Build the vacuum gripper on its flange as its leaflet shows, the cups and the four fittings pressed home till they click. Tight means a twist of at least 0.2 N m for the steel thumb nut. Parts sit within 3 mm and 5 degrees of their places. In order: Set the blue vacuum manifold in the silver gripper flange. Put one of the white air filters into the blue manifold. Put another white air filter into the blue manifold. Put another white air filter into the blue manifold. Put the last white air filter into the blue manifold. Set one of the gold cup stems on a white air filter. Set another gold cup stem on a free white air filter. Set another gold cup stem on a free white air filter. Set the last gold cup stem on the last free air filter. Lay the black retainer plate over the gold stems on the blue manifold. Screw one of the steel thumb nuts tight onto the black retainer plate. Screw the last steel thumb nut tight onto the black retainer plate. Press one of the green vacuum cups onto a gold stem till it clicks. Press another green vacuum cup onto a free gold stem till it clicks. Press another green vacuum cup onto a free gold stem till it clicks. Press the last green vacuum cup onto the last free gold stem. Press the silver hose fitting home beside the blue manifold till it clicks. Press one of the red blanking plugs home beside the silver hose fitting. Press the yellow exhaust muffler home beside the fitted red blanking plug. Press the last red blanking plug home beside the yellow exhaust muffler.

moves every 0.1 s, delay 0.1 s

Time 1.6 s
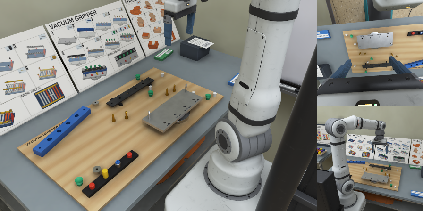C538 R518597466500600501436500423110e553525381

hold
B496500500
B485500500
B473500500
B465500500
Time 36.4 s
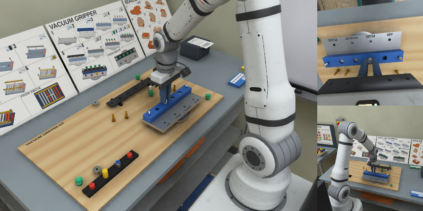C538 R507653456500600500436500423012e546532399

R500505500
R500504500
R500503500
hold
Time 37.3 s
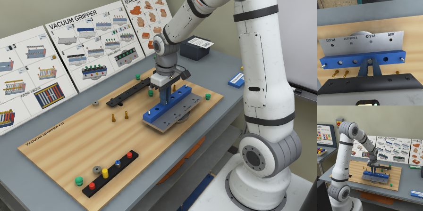C538 R507655456500600501436500423012e545533400

hold
hold
hold
R499493504500500500506
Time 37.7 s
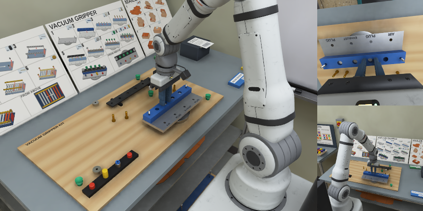C538 R507655456500600500436500423022e545533400

R497487510
R492490526
R486499541
R482507551
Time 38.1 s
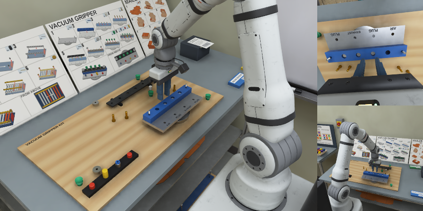C538 R505651463500600501436500423028e545533401

R482509552
R483509552
R483509552
R483511548
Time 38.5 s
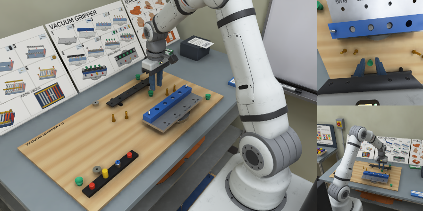C538 R498655484500600500436500423028e538542416

R486512541
R491513527
R496512513
R499507503
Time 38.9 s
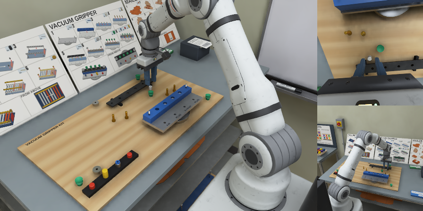C538 R493660498500600500436500423028e533553429

hold
hold
hold
R500503500
R500507500
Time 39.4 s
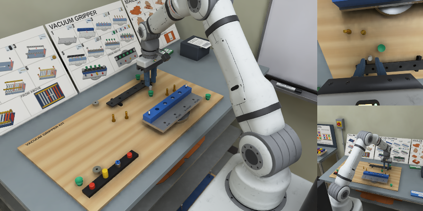C538 R493661498500600500436500423028e532554430

R500510500
R500509500
R500506500
R500503500
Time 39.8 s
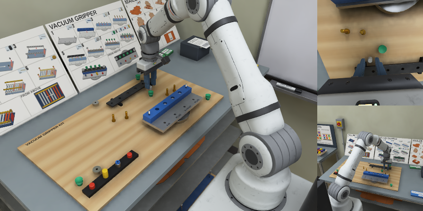C538 R493665499500600500436500423028e532555431

hold
R501500500500499500472
hold
R500500500
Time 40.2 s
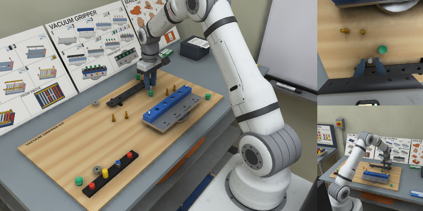C538 R493665499500600500436500423028e531556431

hold
hold
hold
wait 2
R500492499
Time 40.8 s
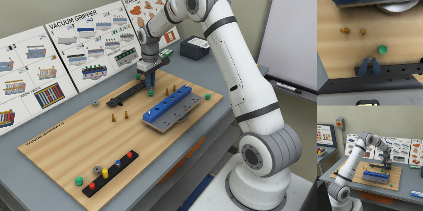C538 R493665499500600500436500423013e531556431

R500482498
R501467494
R502458488
R504459476
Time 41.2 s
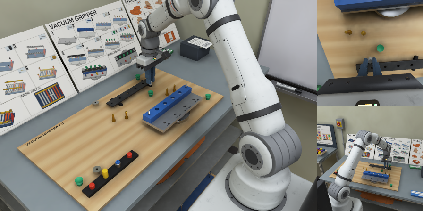C538 R493656497500600501436500423013e533553428

R505467465
R506480455
R507490450
R507499448
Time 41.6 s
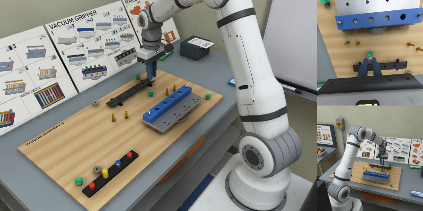C538 R495645482500600501436500423013e538542416

R507503448
R507504448
R507504449
R507506452
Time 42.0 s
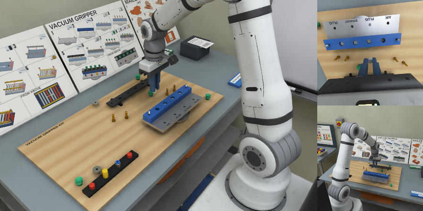C538 R497646461500600501436501423013e542534402

R506508459
R504511473
R501511488
R500508497
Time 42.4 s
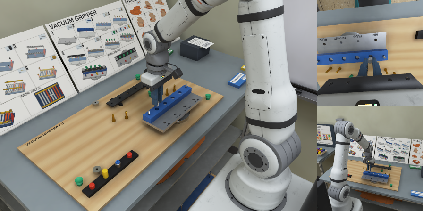C538 R500650447500600501436500423013e546531394

hold
hold
hold
hold
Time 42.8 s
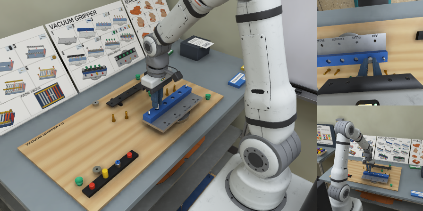C538 R499651447500600500436500423013e545531394

R500501501
R500503501
R500504501
R500504500
R500505499
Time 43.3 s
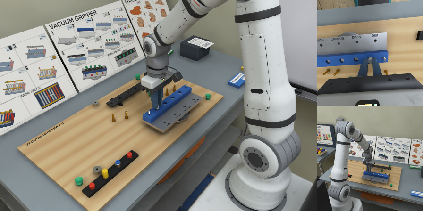C538 R499652447500600500436500423013e545531395

R500506500
R500507500
R500505500
hold
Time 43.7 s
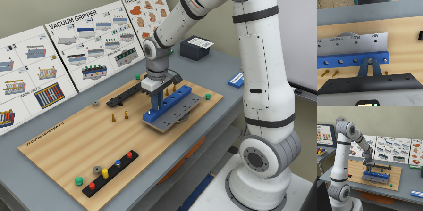C538 R499654447500600500436500423013e544532396

hold
hold
R500500500501500500510
hold
R500500500500500500500
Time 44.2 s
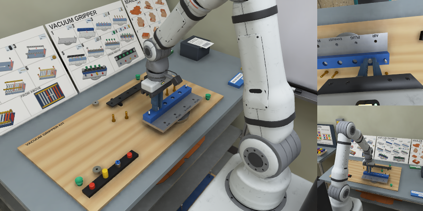C538 R499655447500600501436500423013e543532396

hold
hold
hold
R495495503
